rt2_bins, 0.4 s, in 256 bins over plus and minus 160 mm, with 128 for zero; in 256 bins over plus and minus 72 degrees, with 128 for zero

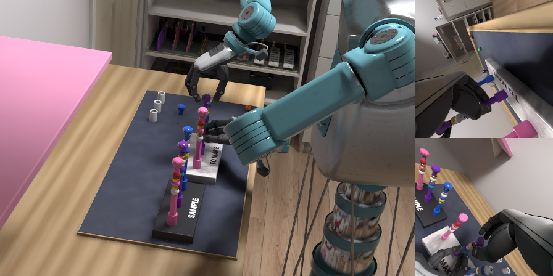R 419 -33 198, 0 -1 -100, 96 27 -1, 32, tips 15 22 124, 21 69 126, 4 69 126. L 414 -34 82, 93 0 -37, 0 100 -1, 5, tips 12 -37 123, 18 -57 125, 4 -57 126. Base. Camera 305 1497 939, 6 -87 -49, -99 -12 10

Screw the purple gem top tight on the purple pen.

0 127 127 127 128 127 194 168 128 130 128 128 128 128 128 128 128 128 128 128 128 128 128 255 128 128 128 128 128 128 128 128 128 128 128 128
